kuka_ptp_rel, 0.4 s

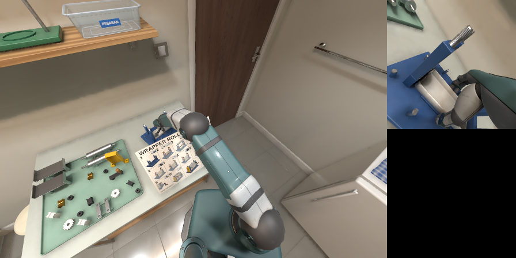R joints -49 62 73 7 -14, 519 542 38, 13 -7 -99, 49 87 0, 64, tips 15 7 125, 22 86 125, 4 86 125. Torso joints 660. Base. Camera 12 189 803, 59 13 -80, 21 -98 0

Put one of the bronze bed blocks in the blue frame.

PTP_REL {A1 -0.02, A2 -3.03, A3 1.32, A4 1.66, A5 0.01}
GRIP(43.3)
SET_thumb({thumb_x -0.1, thumb_y 12.1, thumb_z 0.0})
SET_index({index_x -0.7, index_y -13.2, index_z 0.2})
SET_middle({middle_x -0.1, middle_y -12.4, middle_z 0.0})
